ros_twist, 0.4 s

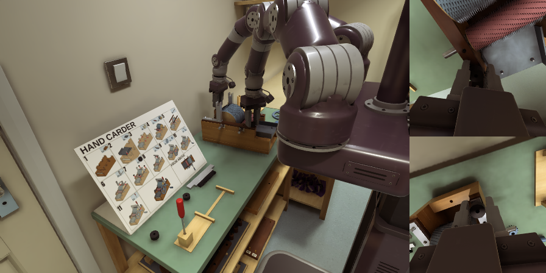R 598 -328 146, 13 -3 -99, -9 -100 2, 28. L 357 -215 139, 1 1 -100, -57 -82 -1, 27. Base. Camera -3 624 581, 52 -71 -48, -83 -56 -7

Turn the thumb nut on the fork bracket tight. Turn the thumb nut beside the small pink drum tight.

right_twist: {linear: {x: 0.005, y: 0.017, z: -0.002}, angular: {x: 0.00, y: 0.00, z: 0.00}}
right_gripper: {position: 0.027}
left_twist: {linear: {x: 0.013, y: 0.014, z: -0.002}, angular: {x: 0.00, y: 0.00, z: 0.00}}
left_gripper: {position: 0.027}
cmd_vel: {linear: {x: 0.000, y: -0.001}, angular: {z: -0.004}}
